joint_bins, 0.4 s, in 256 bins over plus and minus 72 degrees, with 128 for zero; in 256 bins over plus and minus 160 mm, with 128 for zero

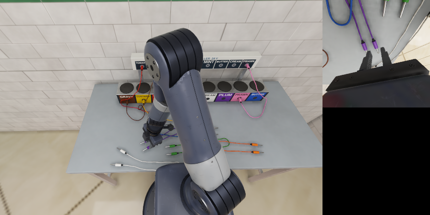R joints -33 46 117 39 21 -124, 296 215 840, -12 20 -97, -86 -51 0, 28. Torso joints 557. Base. Head 0 55. Camera 13 154 1571, 57 0 -82, 0 -100 0

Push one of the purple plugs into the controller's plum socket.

128 136 126 136 124 116 65 128 128 128 128 128 128
